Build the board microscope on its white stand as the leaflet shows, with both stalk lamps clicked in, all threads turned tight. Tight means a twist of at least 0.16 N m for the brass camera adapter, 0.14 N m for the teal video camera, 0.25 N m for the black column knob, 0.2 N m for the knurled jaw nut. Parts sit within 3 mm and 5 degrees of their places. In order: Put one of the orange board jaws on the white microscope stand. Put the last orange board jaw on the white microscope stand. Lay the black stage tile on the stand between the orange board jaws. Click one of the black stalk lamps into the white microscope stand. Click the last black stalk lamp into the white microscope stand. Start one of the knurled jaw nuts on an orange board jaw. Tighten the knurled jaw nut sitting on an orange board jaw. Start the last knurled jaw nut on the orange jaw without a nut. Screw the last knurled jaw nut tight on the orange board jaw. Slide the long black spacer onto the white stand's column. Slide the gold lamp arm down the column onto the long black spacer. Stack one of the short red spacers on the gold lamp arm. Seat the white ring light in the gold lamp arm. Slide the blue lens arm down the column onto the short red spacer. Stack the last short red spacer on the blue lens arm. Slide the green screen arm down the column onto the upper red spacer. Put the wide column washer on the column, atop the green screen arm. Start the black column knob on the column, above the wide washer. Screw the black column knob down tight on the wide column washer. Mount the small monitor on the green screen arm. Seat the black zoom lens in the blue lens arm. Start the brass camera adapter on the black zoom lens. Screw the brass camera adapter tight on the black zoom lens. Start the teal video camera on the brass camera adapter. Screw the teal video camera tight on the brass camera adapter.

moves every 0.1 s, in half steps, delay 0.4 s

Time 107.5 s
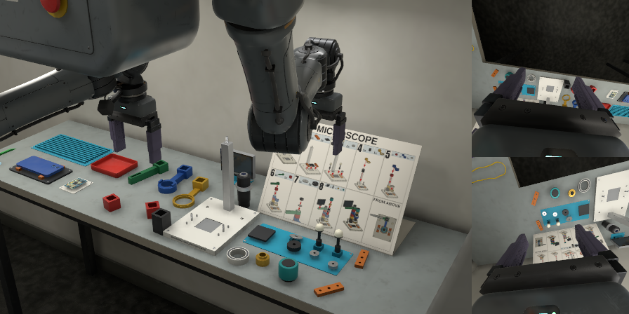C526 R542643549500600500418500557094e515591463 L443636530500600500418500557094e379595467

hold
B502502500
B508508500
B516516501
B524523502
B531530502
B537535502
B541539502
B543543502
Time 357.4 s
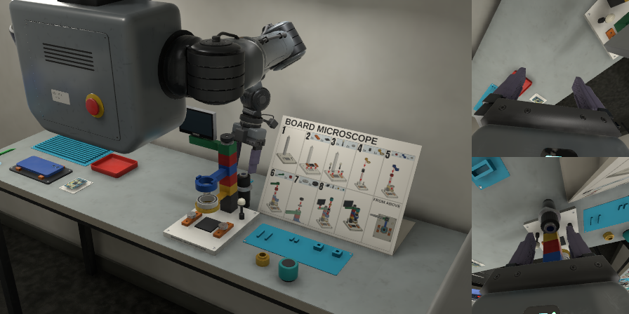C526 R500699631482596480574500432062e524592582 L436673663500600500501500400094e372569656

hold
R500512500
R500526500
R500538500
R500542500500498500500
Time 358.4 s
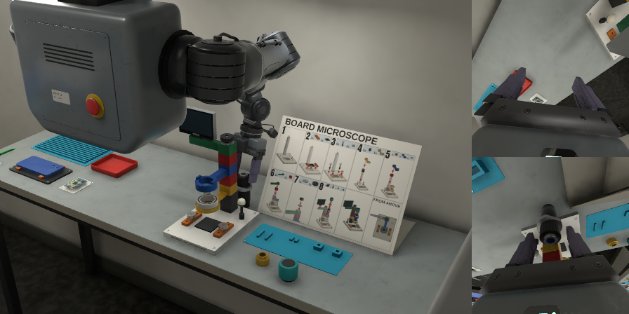C526 R500708631482596479574500433062e520598582 L437673663500600500500500400094e372569656

hold
hold
hold
hold
hold
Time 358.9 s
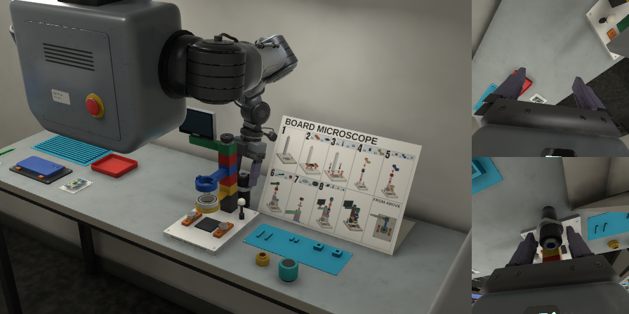C526 R500709631482596479574500433062e519600582 L437673663500600500500500400094e372569656

hold
hold
hold
hold
R502482502
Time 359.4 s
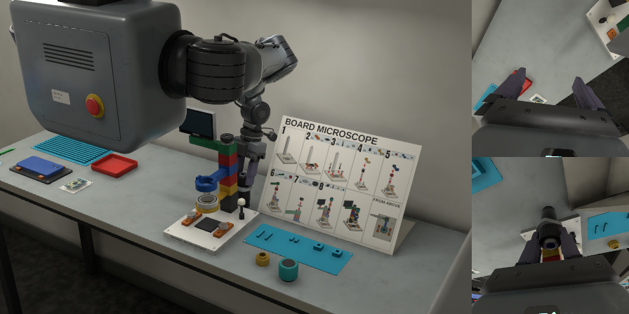C526 R500709631482596479574500433039e519600582 L437673663500600500500500400094e372569656

R502458502
R505424507500502500500
R511400507500506500500
R514404496500510500500
R519420479500516500500
R524434452498526500500
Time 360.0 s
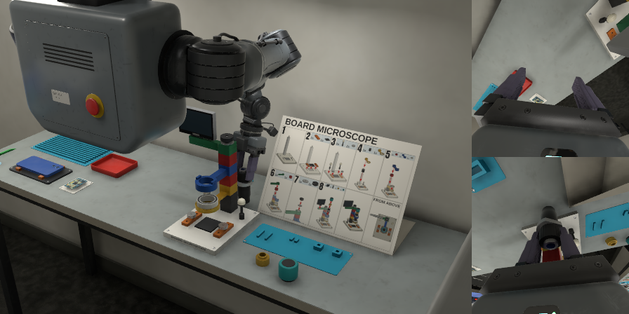C526 R500703631482596480574500433039e521597582 L436673663500600500500500400094e372569656

R525440434498534502500
R514450427500538502500
R494456430500538500500
R464458430498538500500
R436456434498542502500
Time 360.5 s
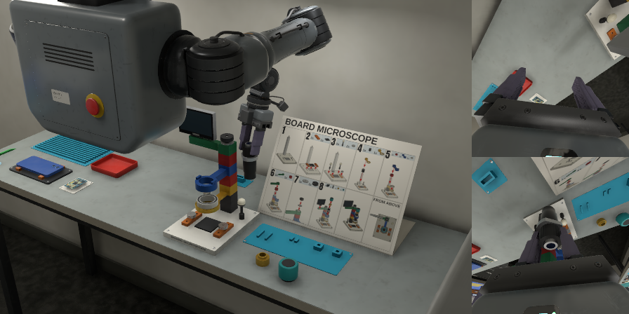C526 R505680624479596483562499421039e537581574 L436673664500600500500500400094e372569656

R416458445498544502500
R403462457498544500500
R405470473500542500500
R419482483500536502500
R444504488498524502500
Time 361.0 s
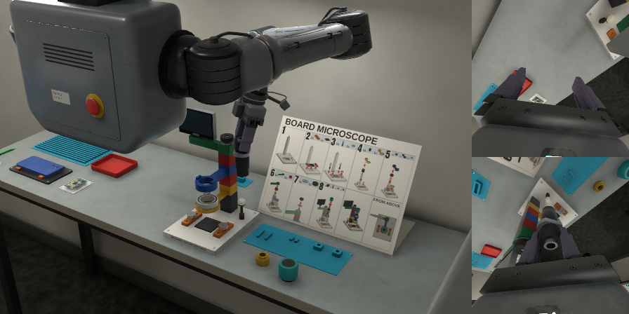C526 R497668605474596493527500404039e557579555 L437673663500600500500500400094e372569656

R464522491498514500500
R483524496500508500500
R496520501
R502510500
hold
